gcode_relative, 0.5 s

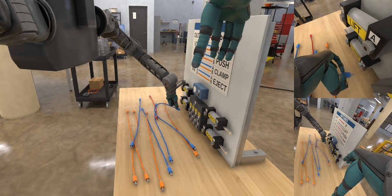R 512 -244 513, -17 7 -98, 39 92 0, 96, tips 15 -12 123, 21 106 124, 4 106 125, -13 107 122. L 416 471 49, 36 -22 -91, 33 -88 34, 2, tips 18 -34 107, 21 -58 109, 7 -45 62, -10 -43 55. Base. Camera 478 -629 575, -22 90 -38, 97 24 0

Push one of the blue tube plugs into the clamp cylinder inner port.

T2 G91 G1 X2.3 Y1.5 Z1.6 A2.1 B-6.0 C4.3 S0.0
